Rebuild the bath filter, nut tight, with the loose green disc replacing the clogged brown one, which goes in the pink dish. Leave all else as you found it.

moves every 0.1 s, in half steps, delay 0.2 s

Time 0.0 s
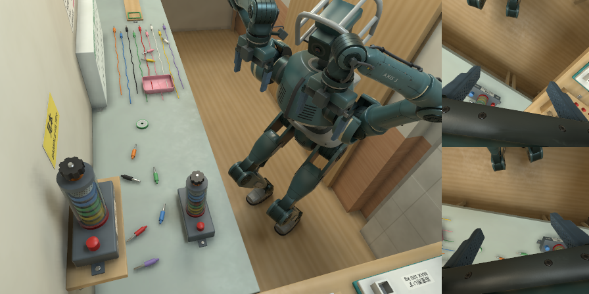C547 R537643451500600499563499423110e528608524 L576638399500600500563500422110e646612398

hold
R500496500 L500496500
R500484500e500484500 L500484500e500484500
R500470500e500468500 L500470500e500468500
R500458500e500458500 L500458500e500458500
R500448500e501456499 L500448500e497456503
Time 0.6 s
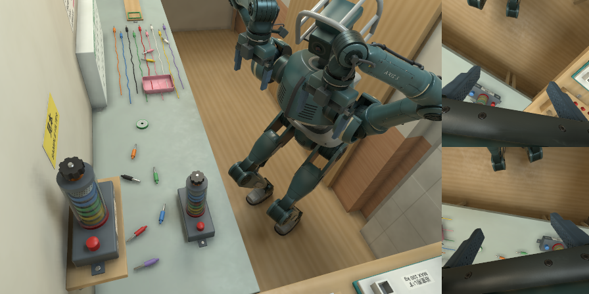C547 R537641451500600499563499423110e528607524 L576636399500600500563500422110e646611399

R500448500e501456499 L500448500e497456503
R500456500e500458500 L500456500e500458500
R500458500e500458500 L500458500e500458500
R500460500e500460500 L500460500e500460500
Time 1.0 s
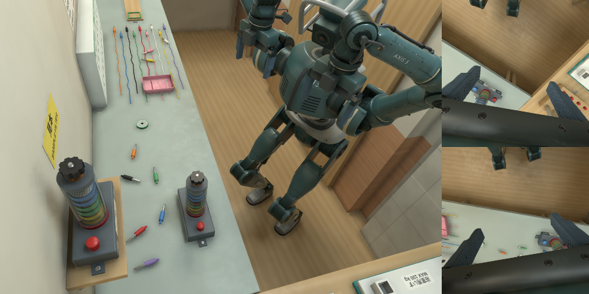C547 R537630451500600499563499423110e528597523 L576625399500600500563500422110e646601399

R500462500e500460500 L500462500e501460499
R500460500e500460500 L500460500e500460500
R500460500e500460500 L500460500e500460500
R500460500e500460500 L500460500e500460500
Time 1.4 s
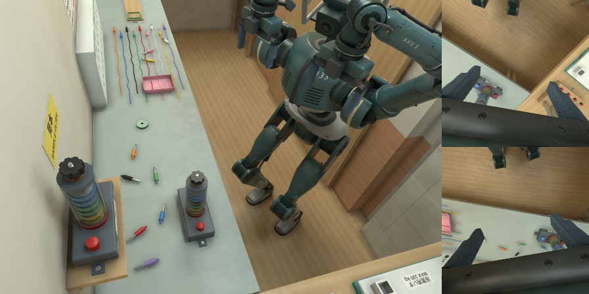C547 R537621451500600499563499423110e528588523 L576616399500600500563500422110e646592399

R500470500e499460501 L500468500e503462497
R500482500e497470503 L500482500e504472496
hold
hold
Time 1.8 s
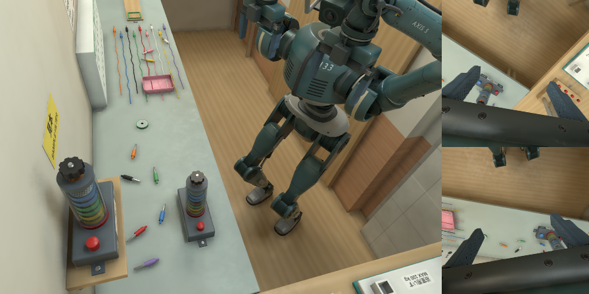C547 R537614451500600499563499423110e528580523 L576608399500600500563500422110e646583399

hold
hold
hold
B503502498
B514507493
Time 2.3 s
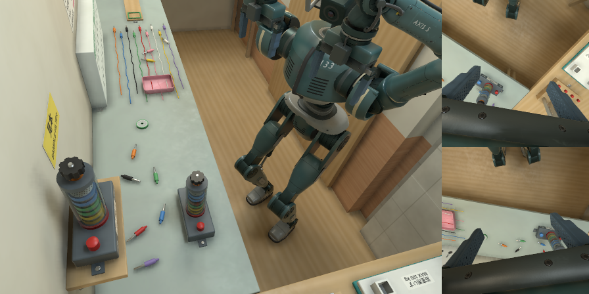C547 R537613451500600499563499423110e528578524 L576609399500600500563500422110e646582398

B528514486
B540520479
B546524475
B547524475
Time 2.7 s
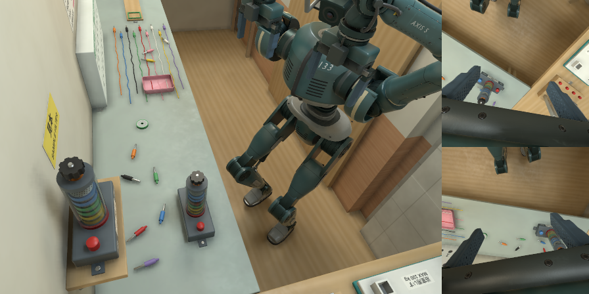C547 R534613447500600499562499421110e526578520 L572608394500600499561500421110e642582392

B543522477
B534517482
B520510489
hold
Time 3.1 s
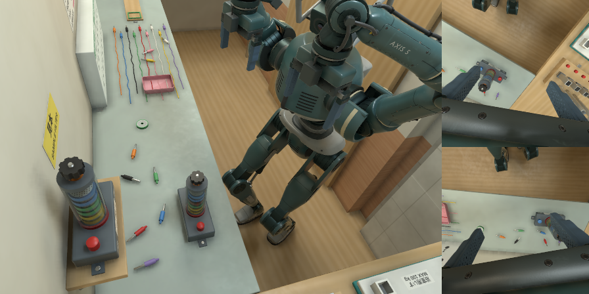C547 R521613432500600499556499417110e518578506 L555609376500600500555500417110e624582370

hold
hold
hold
hold
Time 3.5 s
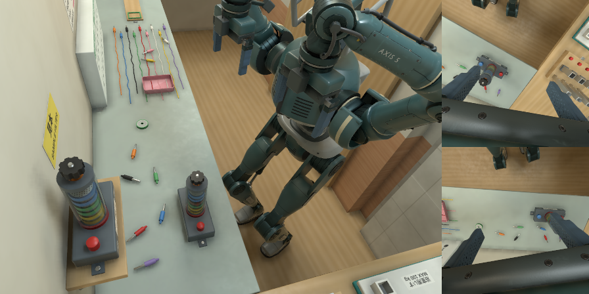C547 R518613429500600499554499416110e516578502 L550608373500600500554500416110e620582364

hold
hold
E495503
E473514
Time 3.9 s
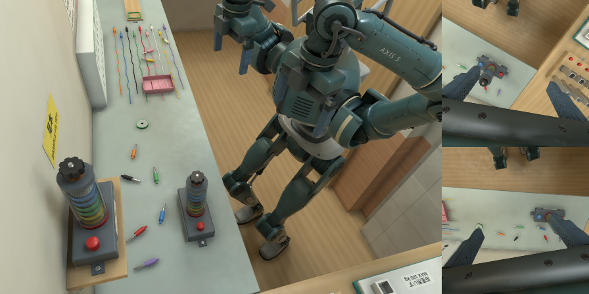C547 R518613429500600499554499416110e516578502 L550608373500600500554500416110e620582365

E442531
E413547
E399555
E404552
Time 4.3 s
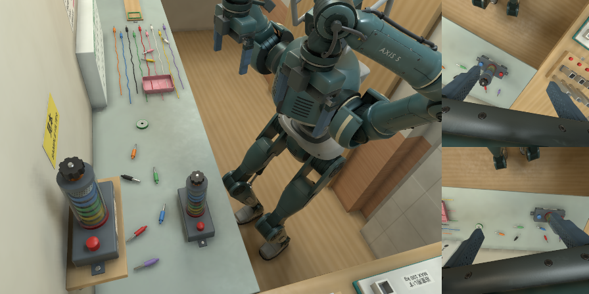C547 R518613429500600499554499416110e516578502 L550608373500600500554500416110e620582364

E430538
hold
hold
hold
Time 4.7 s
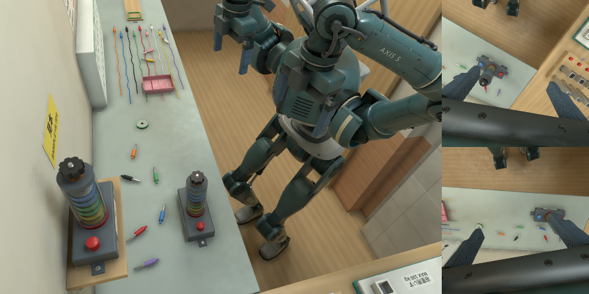C547 R518613429500600499554499416110e516578502 L550608373500600500554500416110e620582364

hold
hold
hold
R498502500500502500500 L498502500500502500497
R492512499500512500500 L486514500500510500500e486510488
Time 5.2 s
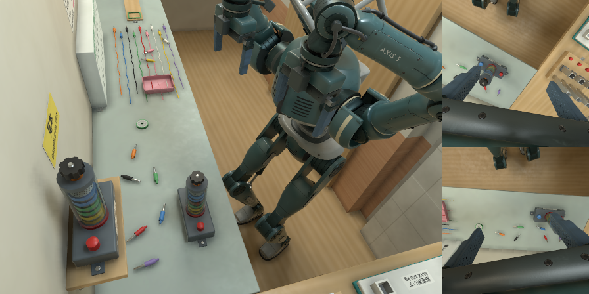C547 R518613429500600499554499416110e516578502 L550608373500600500554500416110e620582364

R484522500500524498500 L470528498500520500495e471518476
R476528499502532498500 L458538496500528500500e465520477
R474532498502534498500 L454544497500532500496
R476534499500534498500 L454546499500534500500
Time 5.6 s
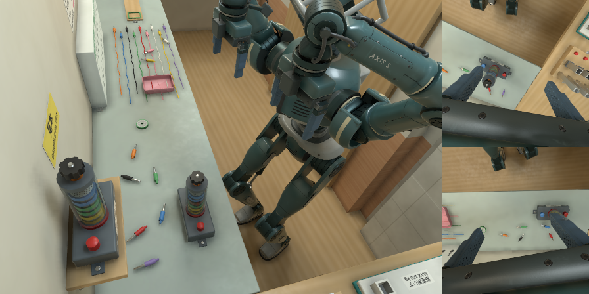C547 R515616429501600499543499410110e516578503 L546612372500600500545500410103e617584362

R476532501501536496500 L454544497500534500496
R474532500501536496500 L452544497500534500500
R476534499501536496500 L452546497500532500496
R476534499501536496500 L452546497500532502500e462514497
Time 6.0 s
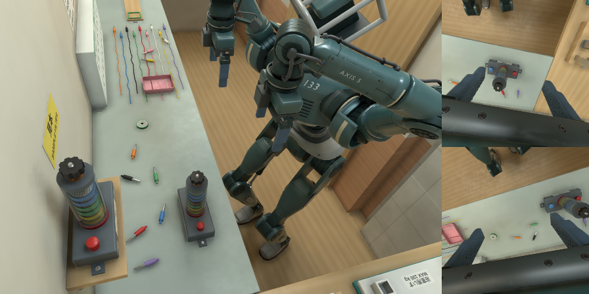C547 R510624429503600500518500402110e514579503 L536622372501600500520500402095e608588359

R476532499499534494500e480514501 L452544497500534502496e462514499
R476530499499534494500e477516503 L454544497500534500500e458516496
R476532497499534494500e479514503 L452544497500532500496
R478532497499534494500e477516505 L452544497500532500500
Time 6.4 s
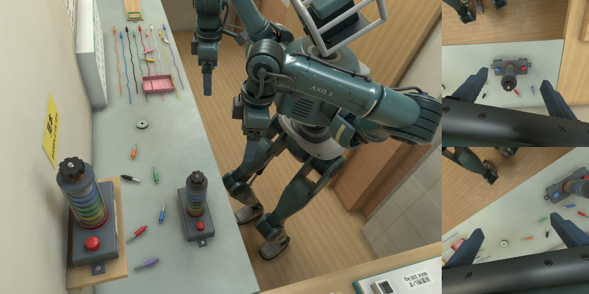C547 R504631428507600499491499400110e511582503 L526632372500600500495500400087e599591357

R478532497497534492500e473522508 L454546497500534500495
R476530497497534492500e477520509 L454544499500534502500
R476532497497534492500e482516510 L452544497500532502496
R476530497495534491500e486512512 L454544497500532500500
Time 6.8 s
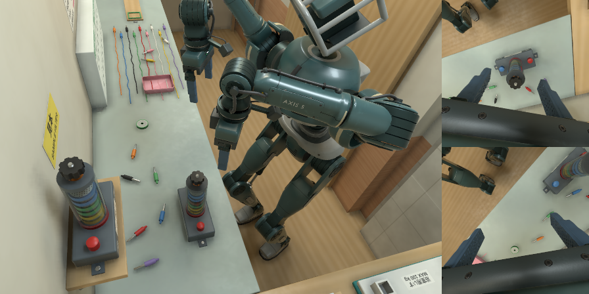C547 R499638428512599495466499406110e506585505 L515642371501600500470500405078e590596357

R476530497493534491500 L454546497500532500497
R476530497493534491500e481520518 L454548497500532502500
R479530495493532493500e475528519 L460552496500528502500
R479532495491534493500 L474548498500518500500
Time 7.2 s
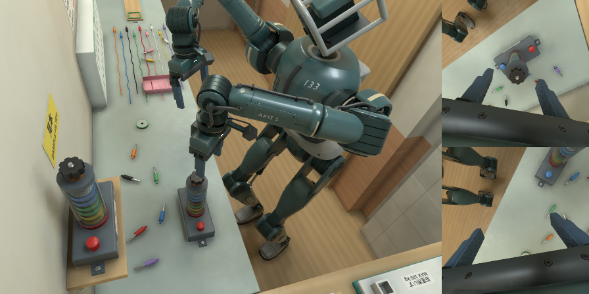C547 R494645427517598487442499418110e502589507 L505652371500600500447500415071e580602358

R479530495489534490500 L488540500500508500500
R477528495489532490500e481522521 L496522499
R477528495489532492494e479528523
R475530494489532492500e482528526
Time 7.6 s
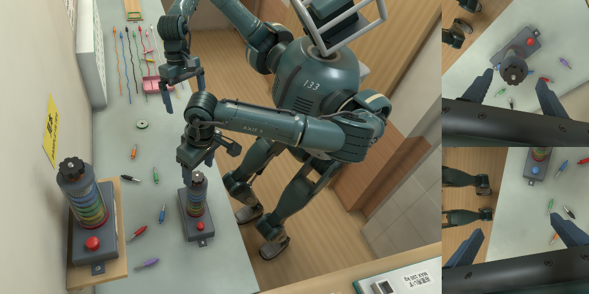C547 R489651426519595476424499435110e498594511 L500662371500600500438500422071e575608358

R475528494487532494493e484528526
R477528495485532494500
R477528495485532494494e488526531
R475528494484532496500e486532528
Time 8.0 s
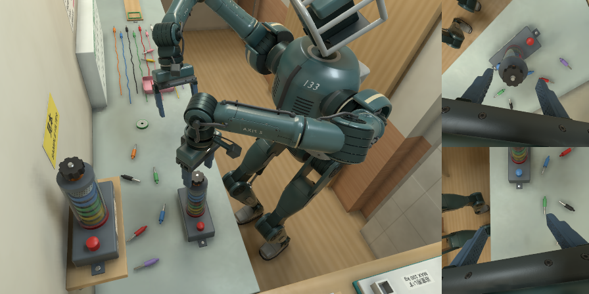C547 R483657424516591463410498456098e494600517 L500662370500600500438500422071e575608358

R475526492484532496493e486534530
R475526494482530495500
R475526494482530495495e492524525
R477524495486528496500e493526521
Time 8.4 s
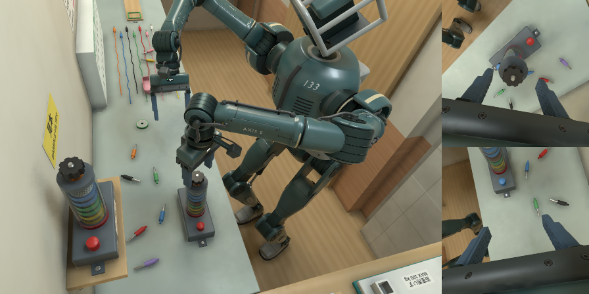C547 R478663423509586449402498479085e491606523 L500662370500600500438500422071e575608358

R480518495488522496500e492526515
R490510499492512499500e496516514
R498502500498504500500
R500500500
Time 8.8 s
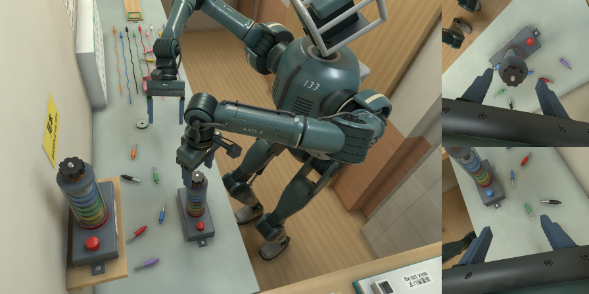C547 R473668422502580440400500497080e489612528 L500662370500600500438500422071e575608358

hold
L500502500500500500489
L499514504
L499528504500500500483
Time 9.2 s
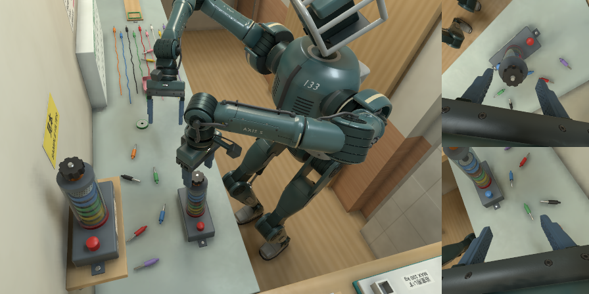C547 R473668422501580440400500498080e489612528 L500662370500600500438500422071e575608358

L499534506
L497528504
L499516504
L500506502
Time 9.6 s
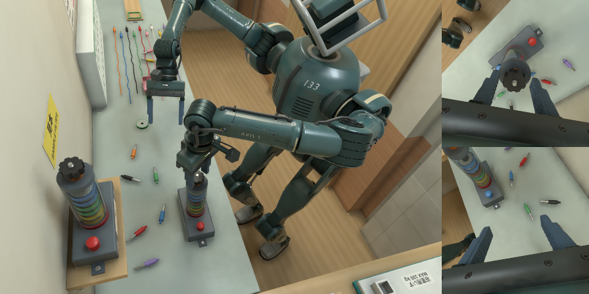C547 R473668422501580440400500498080e489612528 L500668372500600500438500422051e574610357

L500500500
L500500500500500500460
L500500500500500500460
L500500500500500500460
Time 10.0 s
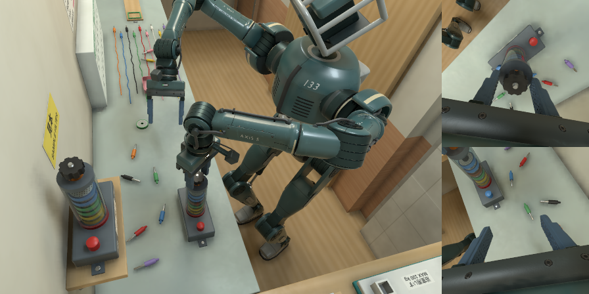C547 R473668422501580440400500498080e489612528 L500669372500600500438500422051e574611356

L500500500500502500461
hold
L500500500500500500500
L500500500500492500500e501492504
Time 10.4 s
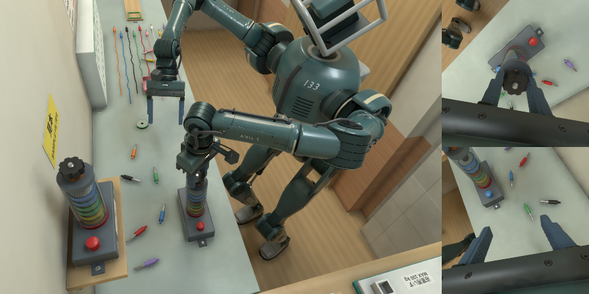C547 R473668422501580440400500498080e489612528 L500669372500600500437500422037e574611356

L500500500500458500500e501486508
L500500500500422500500
L500500500500404500500
L500498500500400500500e500482512
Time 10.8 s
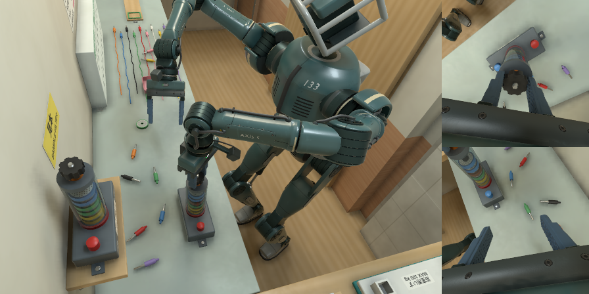C547 R473668422501580440400500498080e489612528 L500669372500600500455500411037e574609357

L500498500500400500500
L500498500500400500500e500480516
L500498500500400500500
L500498500500398500500e500496502
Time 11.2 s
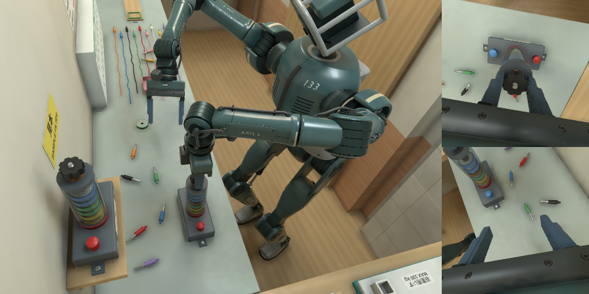C547 R473668422501580440400500498080e489612528 L500669372500600500527500404037e574606359

L500498498500400500500e501506494
L500498498500400500500
L500498498500400500500
L500498498500400500500e501504496
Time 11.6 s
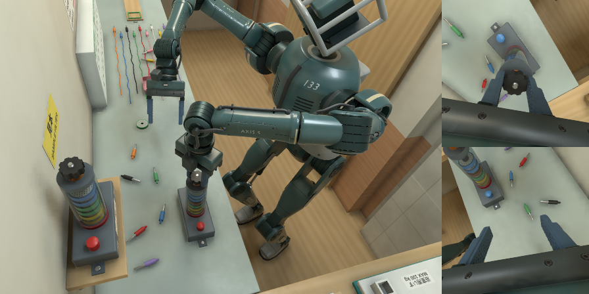C547 R473668422501580440400500498080e489612528 L500669372500600500586500448037e574605360

L500498498500402500500
L500498498500402500500e502500498
L500498498500400500500
L502498498500398502500
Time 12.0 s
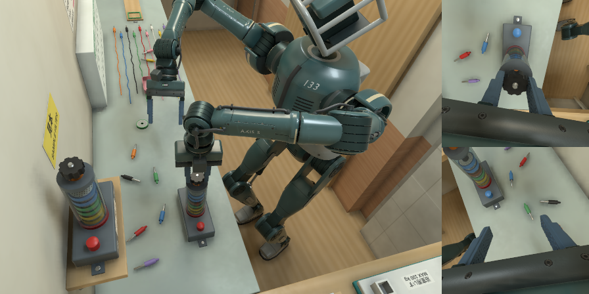C547 R473668422501580440400500498080e489612528 L500669372500600500598500519037e574605361

L502498498500400502500
L502498498500406500500
L502498498500440500500
Le501490510
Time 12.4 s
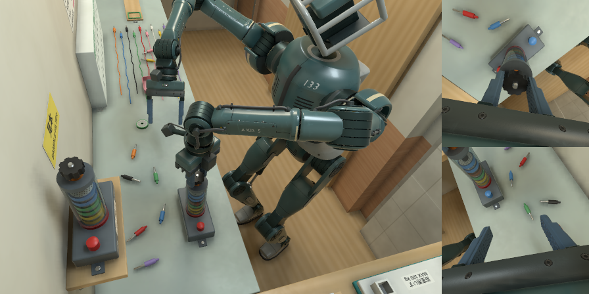C547 R473668422501580440400500498080e489612528 L500669372500600500559500581037e574603362

hold
hold
L502498500500500500510
L502498500500500500508
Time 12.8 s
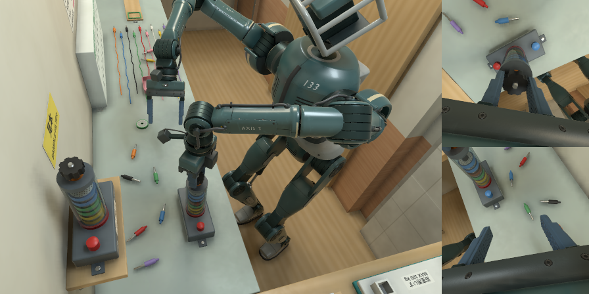C547 R473668422501580440400500498080e489613528 L500669372500600500544500590037e574601363

hold
L500500500
L498502500500508500500
L498502500500548500500
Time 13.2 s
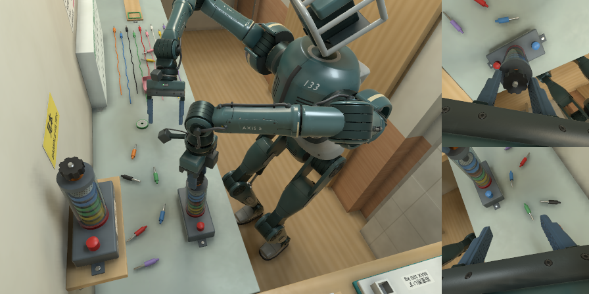C547 R473668422501580440400500498080e489613528 L500669372500600500543500590045e574601363

L500500500498588500500
L500500500500608500500e500518484
L500500500500610498500
L500500500500610500500
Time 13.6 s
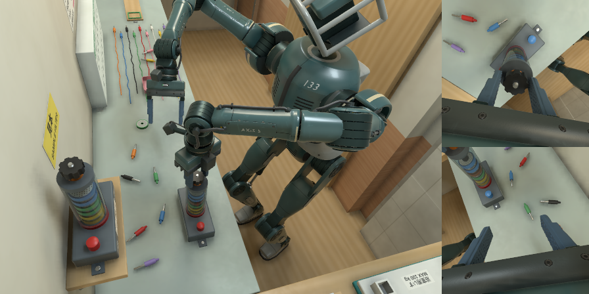C547 R473668422501580440400500498080e489613528 L500669372500600500578500563045e574604361

L500502500500610500500e500516488
L502502500500612500500
L500500500498610500500
L500500498500610500500e499514492
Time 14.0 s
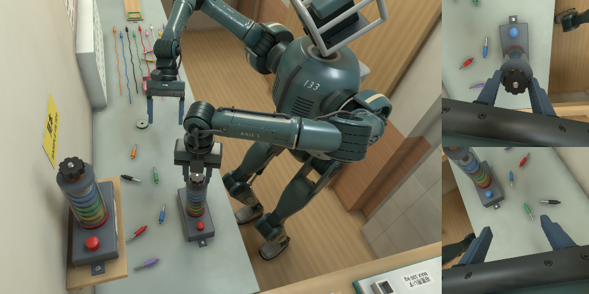C547 R473668422501580440400500498080e489612528 L500669372500600500599500485045e574608358

L500500500500610498500
L500500500500612500500
L500500500500612500500e499516492
L500500500500612500500
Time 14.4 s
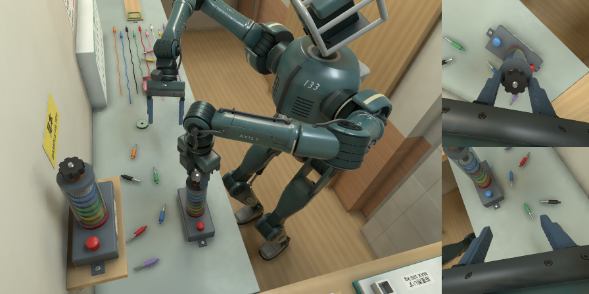C547 R473668422501580440400500498080e489612528 L500669372500600500555500417045e574611356

L500500500498612500500
L500502500498610500500e499512494
L500500500500612500500
L500500500500612498500
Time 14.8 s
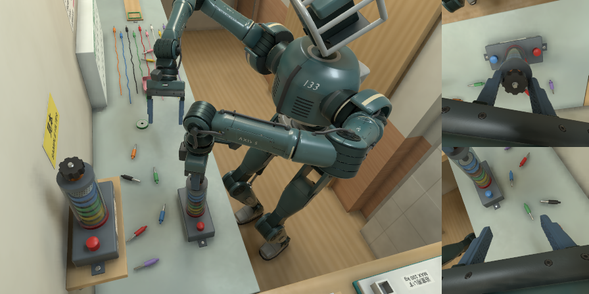C547 R473668422501580440400500498080e489612528 L500669372500600500476500403045e573615354

L500502500500610498500e496512497
L500500500500610500500
L502498500500612500500
L500500500500612500500e498510498
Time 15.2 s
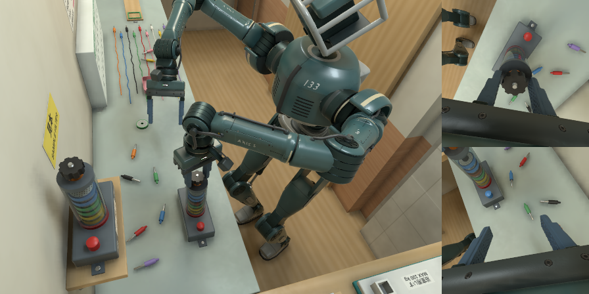C547 R473668422501580440400500498080e489612528 L500669372500600500412500453045e573618353

L500502500500602500500
L500500500500564500500
L500500500500524500500
hold
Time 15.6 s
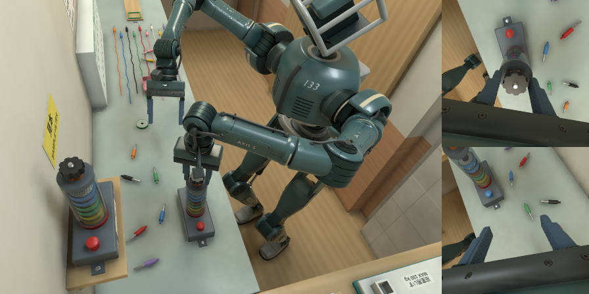C547 R473668422501580440400500498080e489612528 L500669372500600500404500527045e573621352

L500500500500500500460
L500500500500498500460
L500500500500498500460
L500500500500500500462
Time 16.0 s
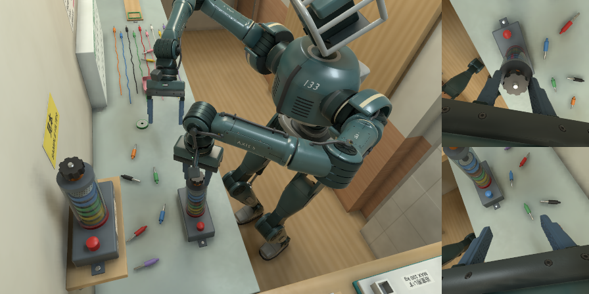C547 R473668422501580440400500498080e489612528 L500669372500600500405500532040e572621352

L500500500500494500500
L500500500500458500500
L500500500500418500500e501486504
L500500500500400500500
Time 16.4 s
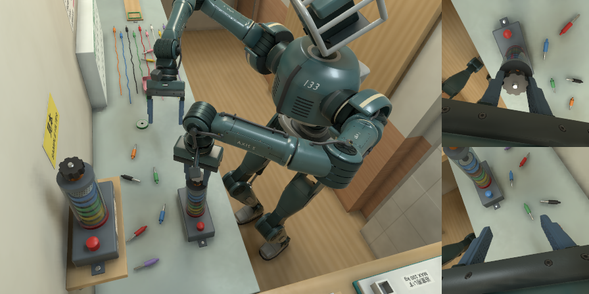C547 R473668422501580440400500498080e489612528 L500669372500600500404500526037e572621352

L500500500500396500500
L500500500500396500500e501486504
L500500500500396500500
L500500500500396500500
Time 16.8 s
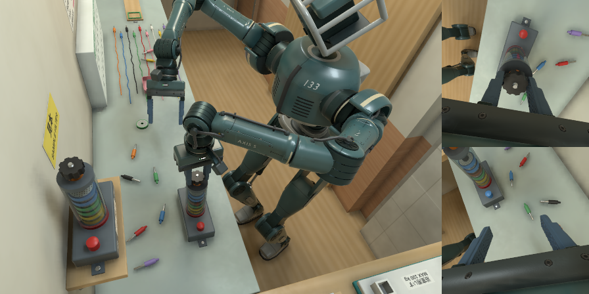C547 R473668422501580440400500498080e489612528 L500669372500600500411500455037e573619353

L500500500500396500500e501486506
L498500500500396500500
L498500500500398500500
L498500500500396500500e501484508
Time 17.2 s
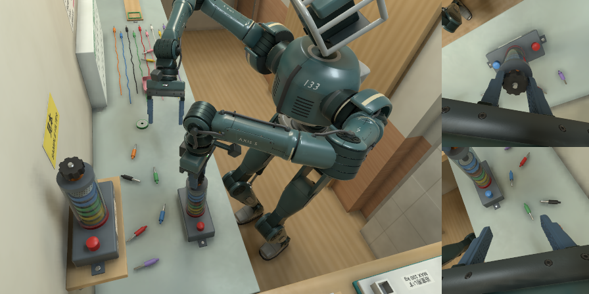C547 R473668422501580440400500498080e489612528 L500669372500600500469500405037e573616354

L498500500500394500500
L498500500500396500500
L498500500500396500500e503482508
L498500500500396500500
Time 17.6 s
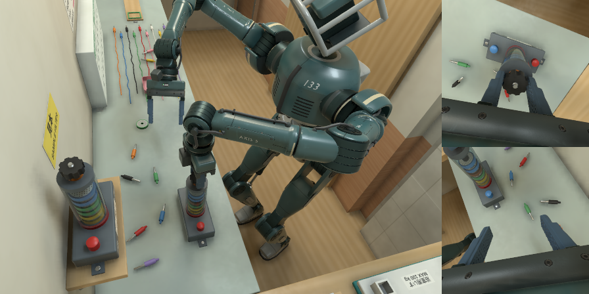C547 R473668422501580440400500498080e489612528 L500669372500600500544500410037e574613355

L498500498500398500500
L498498498500398500500e503482510
L498498498500396500500
L498498498500396500500
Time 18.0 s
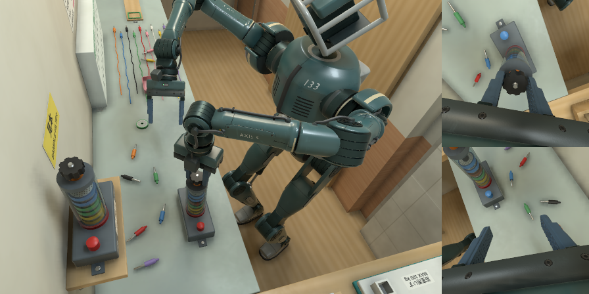C547 R473668422501580440400500498080e489612528 L500669372500600500594500466037e574610357

L500498498500398500500e502480514
L500498500500398500500
L500498500500396500500
L500498500500394500500e499478518
